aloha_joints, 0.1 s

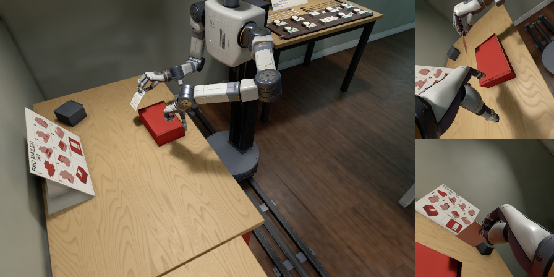R joints -1 12 -31 120 -58 -44 59, 548 -114 196, 82 -7 -57, 57 -4 82, 0, tips 16 42 123, 21 53 124, 5 53 124, -12 49 121, -28 52 110. L joints 87 54 -100 101 105 -50 -46, 525 183 167, 8 8 -99, -13 99 7, 96, tips 15 12 123, 23 -102 126, 6 -106 126, -10 -41 66, -21 -39 59. Torso joints 752. Base. Camera 999 1052 1041, -42 -57 -71, -79 61 -1
[1.520, 0.942, -1.750, 1.760, 1.838, -0.866, -0.801, 1.00, 0.015, 0.012, 0.123, 0.023, -0.102, 0.126, 0.006, -0.106, 0.126, -0.010, -0.041, 0.066, -0.021, -0.039, 0.059, -0.023, 0.203, -0.536, 2.096, -1.008, -0.770, 1.022, 0.00, 0.016, 0.042, 0.123, 0.021, 0.053, 0.124, 0.005, 0.053, 0.124, -0.012, 0.049, 0.121, -0.028, 0.052, 0.110, 0.752, 0.000, 0.000, 0.000]

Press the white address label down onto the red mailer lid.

[1.509, 0.815, -1.737, 1.654, 1.862, -0.897, -0.870, 1.00, 0.015, 0.012, 0.123, 0.024, -0.106, 0.124, 0.006, -0.107, 0.126, -0.010, -0.041, 0.065, -0.021, -0.039, 0.060, 0.067, 0.190, -0.761, 2.057, -1.127, -0.970, 1.106, 0.00, 0.017, 0.056, 0.118, 0.020, 0.043, 0.120, 0.005, 0.047, 0.121, -0.012, 0.049, 0.120, -0.028, 0.052, 0.110, 0.752, 0.000, 0.000, 0.000]
